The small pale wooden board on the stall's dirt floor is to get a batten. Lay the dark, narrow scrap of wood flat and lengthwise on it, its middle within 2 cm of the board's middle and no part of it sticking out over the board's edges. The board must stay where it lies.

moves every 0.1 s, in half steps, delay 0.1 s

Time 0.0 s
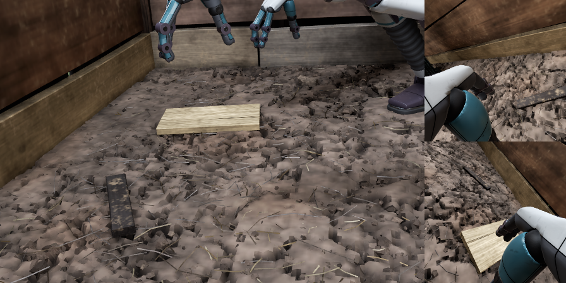C524 R540586642500600500414500448119t521486652i530630654m506630655e648498723 L486554496500600500585500552119t521514652i530370654m506370654e612546501

hold
R492502490t500501500
R479506473t500508502i500495501m500497500
R462512454500502500500t500501500i500499500m500498500
R447516435t500501500i500499500m500498500
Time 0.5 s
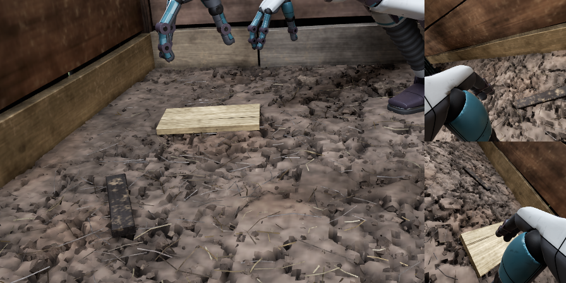C524 R537586639500600500414500449117t521490653i530627654m506629654e646501722 L486554496500600500585500552119t521514652i530370654m506370654e612546501

R436518420498504500500t500498500i500501500m500499500
R429520413498504500500
R428520411498504500500
R428520409498504502500
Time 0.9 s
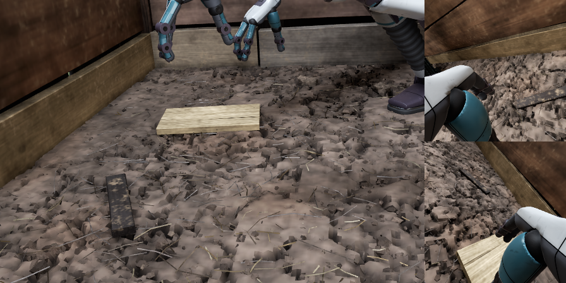C524 R524591623501600499413500451118t521489653i530627654m506628654e635521711 L486554496500600500585500552119t521514652i530370654m506370654e612546501

R428520409498506502500
R426520410500506502500
R426520410498506502500
R428520409498506502500
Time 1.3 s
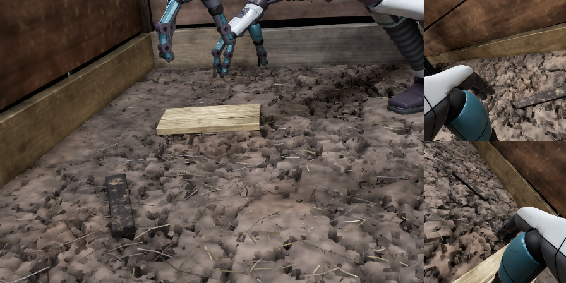C524 R508595604500600498411499455118t521489653i530627654m506628654e620540693 L486554496500600500585500552119t521514652i530370654m506370654e612546501

R430520409498506502500
R428520411498506502500
R428520411498506502500
R428520409498506502500
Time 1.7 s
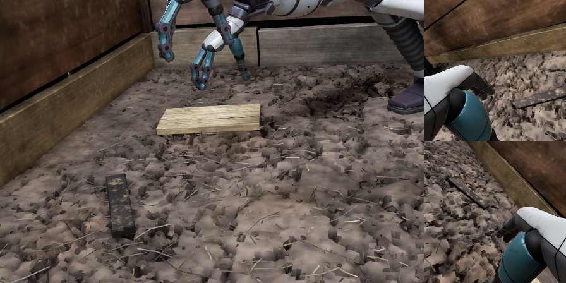C524 R493600586500600497409499459118t521489653i530627654m506628654e606552673 L486554496500600500585500552119t521514652i530370654m506370654e612546501

R428520411500506502500e432526409
R428520411500506502500e413514434
R427520413498506502500e414508437
R427520413498506502500e409500442
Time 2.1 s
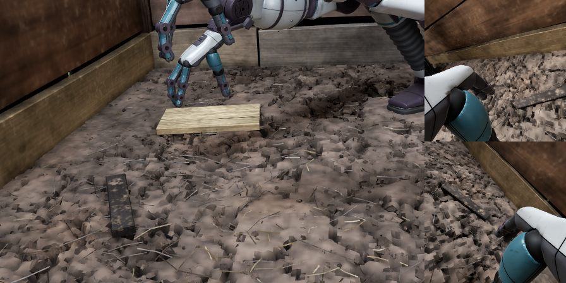C524 R478605567499600497407498463118t521489653i530627654m506628654e590557655 L486554496500600500585500552119t521514652i530370654m506370654e612547501

R430520411498506502500e412494440
R428520411497506504500e404488447
R428522411498506502500e410484440
R427522413498506502500e406478439
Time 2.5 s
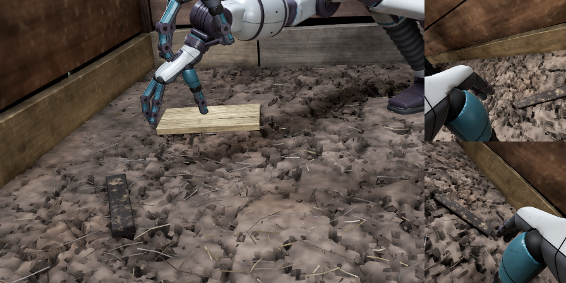C524 R461610546499600496405497468118t521489653i530627654m506628654e566556639 L486554496500600500585500552119t521514652i530370654m506370654e612547501

R427522413498506502500e411474434
R429524413498504502500e409466434
R429528413498504502500e412460428
R428534417497504504500e410450426
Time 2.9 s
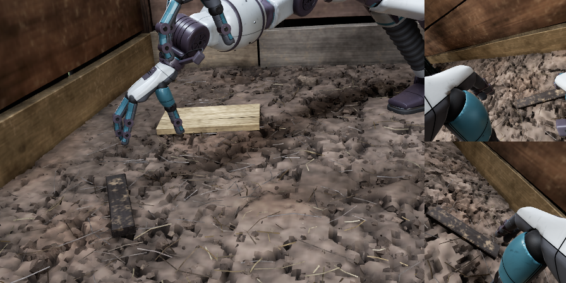C524 R447614530499600495404497471118t521489653i530627654m506628654e551551628 L486554496500600500585500552119t521514652i530370654m506370654e612547501

R436540422498504502500e428452417
R441544434498502502500e448456409
R457548447e466462414
R470550464
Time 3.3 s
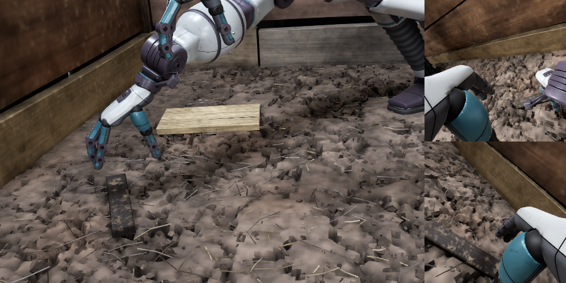C524 R434623515498600494404496473117t521489653i530627654m506628654e536541610 L486554496500600500585500552119t521514652i530370654m506370654e612547501

R483544481
R496534491
R500522500
hold
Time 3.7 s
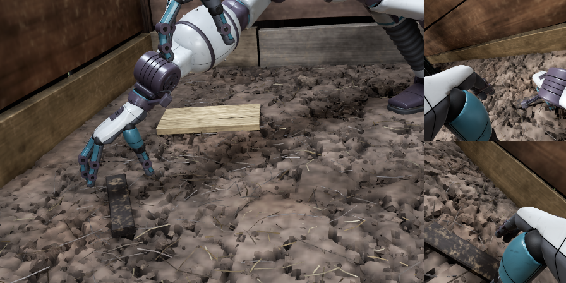C524 R431631511498600494404496473117t521489653i530627654m506628654e532535598 L486554496500600500585500552119t521514652i530370654m506370654e612546501

hold
R500504502t500501500
R500516508500502500500t500506501i500496500m500496500
R501530515t500509500i500493500m500493500
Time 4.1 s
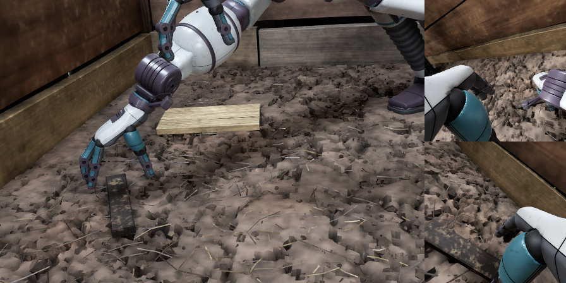C524 R431632511497600494404496473117t522490653i530627654m506627654e532535597 L486554496500600500585500552119t521514652i530370654m506370654e612546501

R501540515500502500500t500511500i500491500m500490500
R500540512t500511500i500491500m500489500
R501530506t500511500i500490500m500489500
R501520504t500511500i500489500m500489500
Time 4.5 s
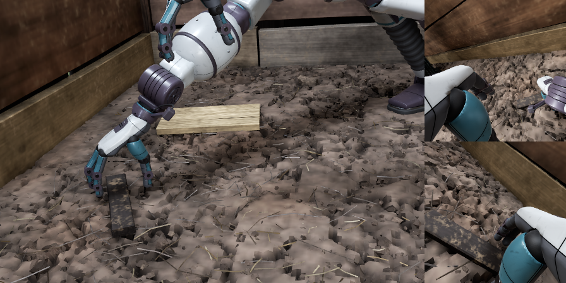C524 R431640513497600494403496474092t522503653i530615655m506616654e531534595 L486554496500600500585500552119t521514652i530370654m506370654e612547501

R502512500t500511500i500501500m500499500
Rt500511500m500503500
Rt500510500m500505500
Rt500509500
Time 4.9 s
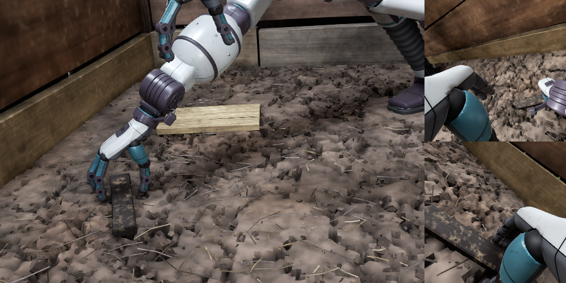C524 R431642514497600494403496474077t522516653i530614655m506613654e531533593 L486554496500600500585500552119t521514652i530370654m506370654e612547501

Rt500508500
Rt500508500
Rt500499500i500497500m500498500
Rt500495500i500501500m500499500
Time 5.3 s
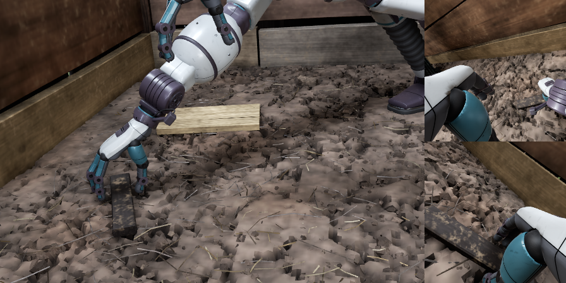C524 R431642514497600494403496474068t522526653i530615655m506614654e531533593 L486554496500600500585500552119t521514652i530370654m506370654e612547501

Rt500498500i500497500m500496500
Ri500495500m500494500
Rt500505500i500491500m500491500
Rt500506500i500489500m500489500
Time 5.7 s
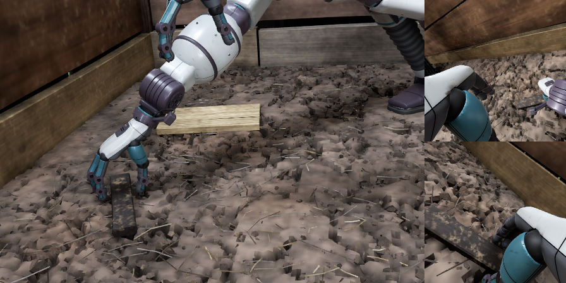C524 R431642514497600494403496474066t522523653i530610655m506609654e531533593 L486554496500600500585500552119t521514652i530370654m506370654e612547501

Rt499501500i500501500m500501500
Rt499500500m500504500
Rt500509498i500493500m500496499
Rt502523494i500480498m500488498
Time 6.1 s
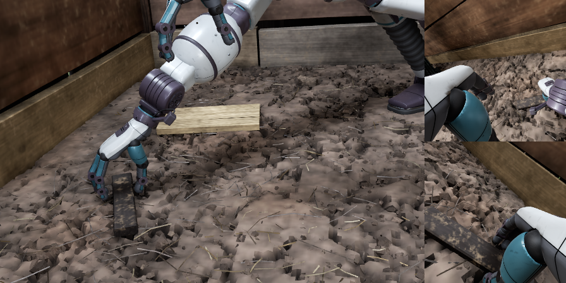C524 R431642514497600494403496474062t521526653i530609655m506607655e531533593 L486554496500600500585500552119t521514652i530370654m506370654e612547501

Rt503534490i500472497m500484498
Rt503532490i500476497
Rt503534489i499475497m500486498
hold
hold
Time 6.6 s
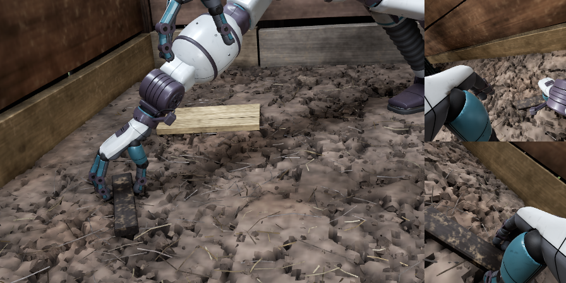C524 R431642514497600494403496474053t521529653i529603655m505602654e531532592 L486554496500600500585500552119t521514652i530370654m506370654e612547501

R500484500
R501466504
R504442513500498500500
R508426524500494500500
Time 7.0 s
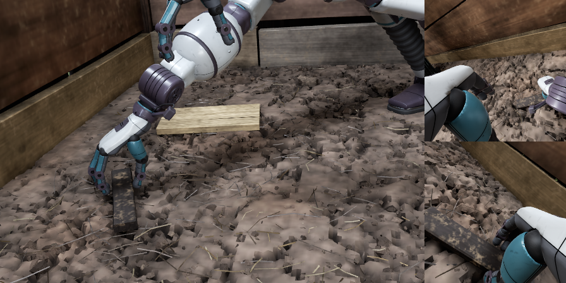C524 R432637514497600494403496474053t521529653i529603655m505602654e532535596 L486554496500600500585500552119t521514652i530370654m506370654e612547501

R515420548500488500500e511534614
R523426572498480500500
R530448595498472498500
R535466604498468498500 L500500500
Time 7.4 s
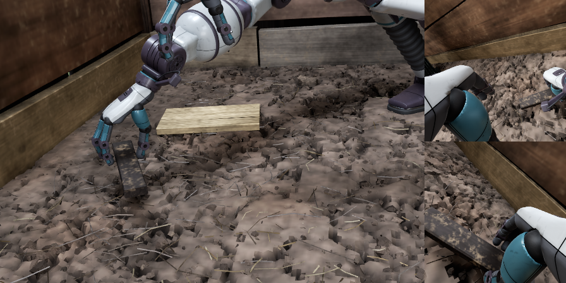C524 R436620528497600494408495462053t521529653i529603655m505602654e535543625 L486554495500600500585500552119t521514652i530370654m506370654e612546501

R538486611500466498500
R537496613500464498500
R535502615498462498500
R533502614498462498500e475446642
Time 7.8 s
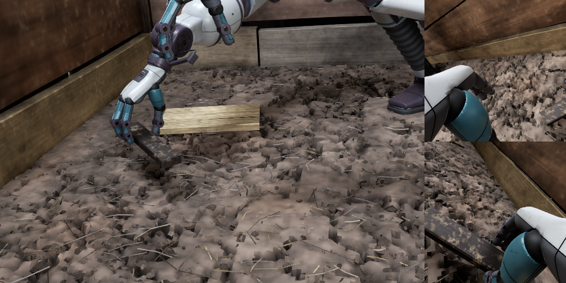C524 R444618550499600494420495440053t521529653i529603655m505602654e535539656 L486554496500600500585500552119t521514652i530370654m506370654e612546501

R533502612498462498500e470432633
R533500612499460496500e470424623
R533500612499460496500e471420610
R531500612498462498500e471416600
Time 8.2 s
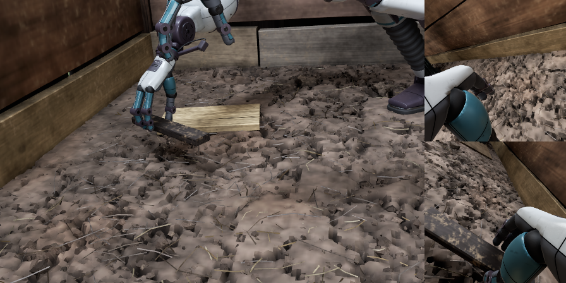C524 R451618570500600494438496422053t521529653i529603655m505602654e532529675 L486554496500600500585500552119t521514652i530370654m506370654e612546501

R533502614498462498500e479418590
R533500614498462498500
R535500615500464498500
R535502615500464498500
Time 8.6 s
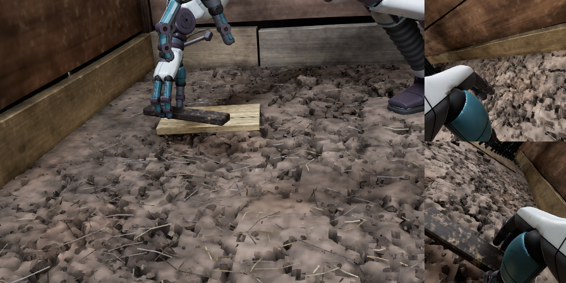C524 R460618595502600494464496407053t521528653i529603655m505602654e528511698 L486554496500600500585500552119t521514652i530370654m506370654e612546501

R535504615499466496500
R531510612498470498500
R529520603500476498500
R527528591500480498500
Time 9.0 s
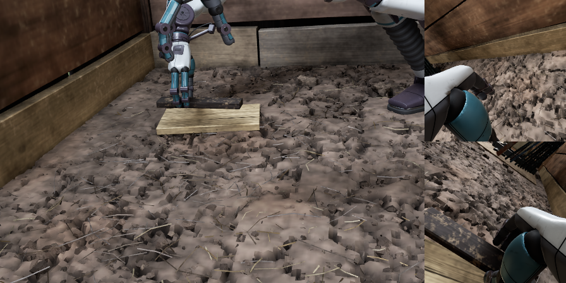C524 R467619615504600495484495401053t521528653i529603655m505602654e533506706 L486554496500600500585500552119t521514652i530370654m506370654e612546501

R520536567500488498500
R514540543500494498500 L500500500
R508536522
R502526511
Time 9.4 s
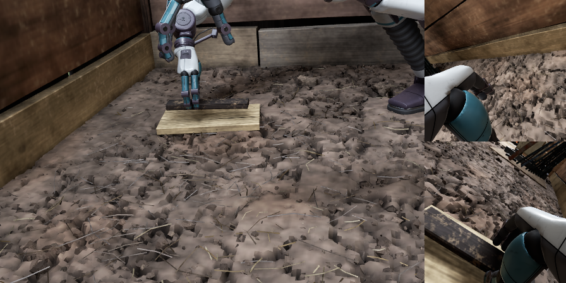C524 R471627627505600495492495400053t521528653i529603655m505602654e538508709 L486554496500600500585500552119t521514652i530370654m506370654e612547501

R500514502
R498504502502500500500
hold
R500498500
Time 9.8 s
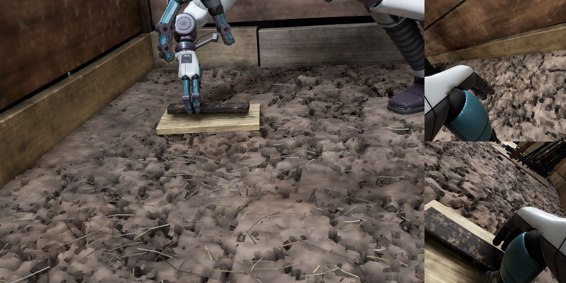C524 R471630628505600495492496400053t521528653i529603655m505602654e539510708 L486554496500600500585500552119t521514652i530370654m506370654e612546501

hold
R500504500500498500500
R500508500500496500500
R500510498e495504493
R502508498500496500500
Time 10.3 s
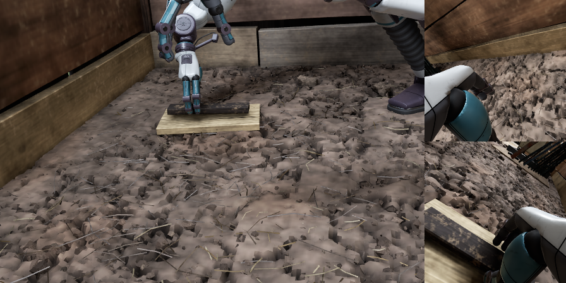C524 R471630628505600496493496400053t521528653i529603655m505602654e539511707 L486554495500600500585500552119t521514652i530370654m506370654e612546501

R502508498
R502510498500496498500
R500510498500496498500t502534489
R500508498
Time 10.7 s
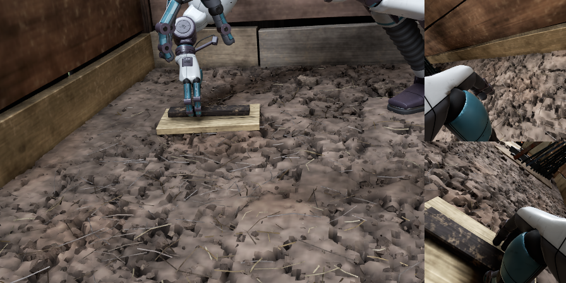C524 R471633628505600496496496400053t521528653i529603655m505602654e538512706 L486554496500600500585500552119t521514652i530370654m506370654e612547501

R500508500
R500508500
R500510500
R500500500
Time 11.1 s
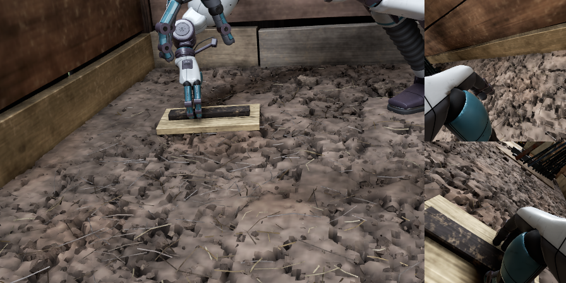C524 R471634628505600496497496400053t521528653i529603655m505602654e538513704 L486554496500600500585500552119t521514652i530370654m506370654e612547501

hold
hold
hold
hold
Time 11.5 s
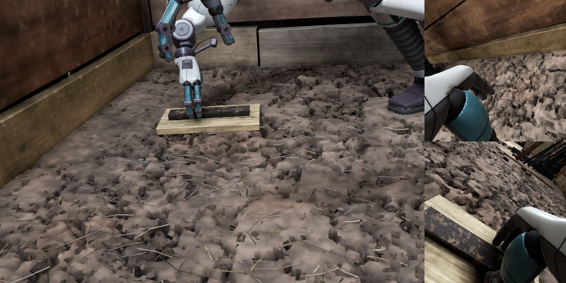C524 R471634628505600496497496400053t520528653i529603655m505602654e538513704 L486554496500600500585500552119t521514652i530370654m506370654e612547501

hold
Rt501519496i500487499m501492499
R500502500t500502500i500499500m500499500
Rt500499500i500501500m500501500
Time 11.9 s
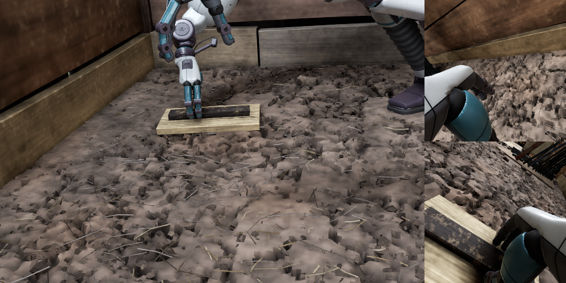C524 R471634628505600496497496400054t520528653i529603655m506602654e538513704 L486554496500600500585500552119t521514652i530370654m506370654e612547501

R500500500
R500496500t500500499i500501500m500501500
R500488500i500501500m500501500
R500474500t500497500i500504500m500505500
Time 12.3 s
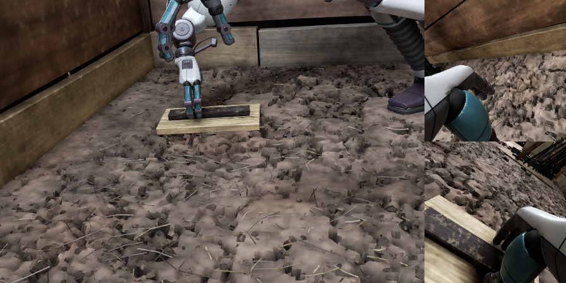C524 R471634628505600496497496400058t520525653i529605655m505604654e538513705 L486554496500600500585500552119t521514652i530370654m506370654e612547501

R500458502t501488500i500508500m500508500
R500438502t501481501i500510500m500510500
R500424502t501485501i500506500m500506500
R500424500i500502500m500502500e489442537
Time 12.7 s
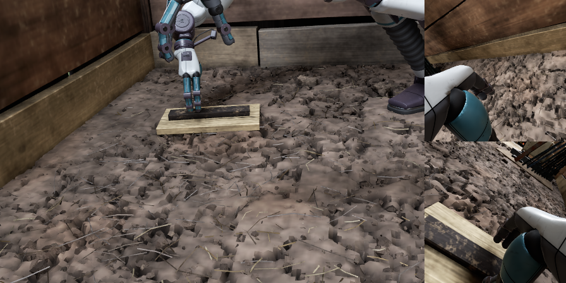C524 R471626628505600496497496400075t521516653i529612655m505611654e538507709 L486554496500600500585500552119t521514652i530370654m506370654e612547501

R500432500t500498500i500499500m500498500e488446530
R500448502i500498500e492462521
R500464500498500500500i500497500m500497500e497472516
R500484500i500497500m500497500
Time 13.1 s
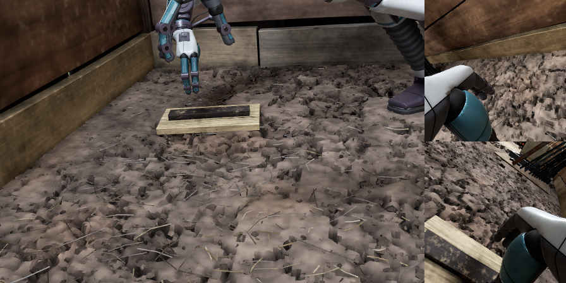C524 R471610628505600496497496400084t521508653i529613655m505612654e535495717 L486554496500600500585500552119t521514652i530370654m506370654e612547501

Ri500497500m500497500
R500500500i500497500
Ri500497500
hold
hold
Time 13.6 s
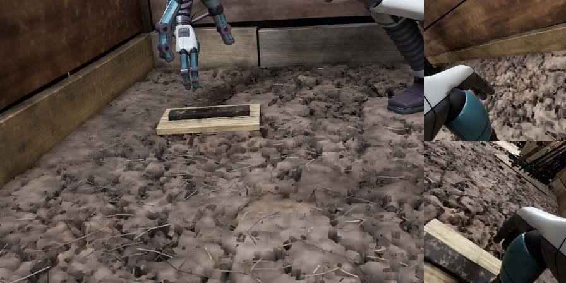C524 R471609627505600496497496400080t521508653i529608655m505609654e535495717 L486554496500600500585500552119t521514652i530370654m506370654e612547501

hold
hold
hold
hold
hold
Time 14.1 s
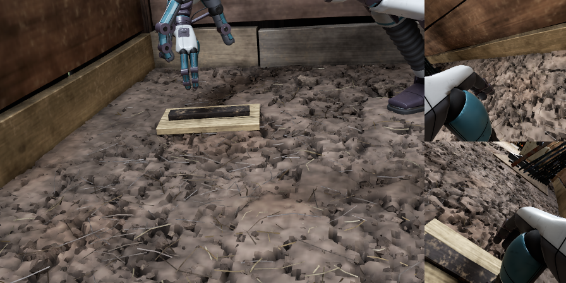C524 R471609628505600496497496400080t521508653i529608655m505609654e535495717 L486554496500600500585500552119t521514652i530370654m506370654e612547501

hold
hold
hold
hold
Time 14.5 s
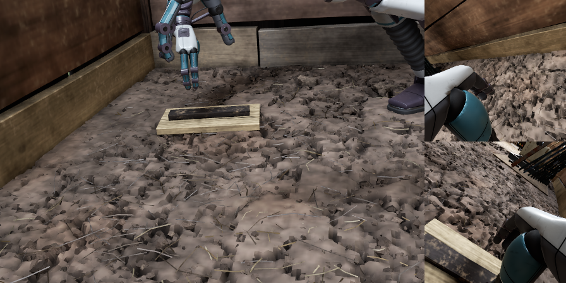C524 R471609628505600496497496400080t521508653i529608655m505609654e535495717 L486554496500600500585500552119t521514652i530370654m506370654e612547501

hold
hold
hold
hold
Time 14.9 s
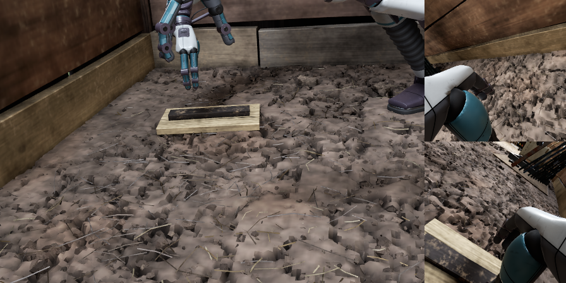C524 R471609628505600496497496400080t521508653i529608655m505609654e535495717 L486554496500600500585500552119t521514652i530370654m506370654e612547501

done
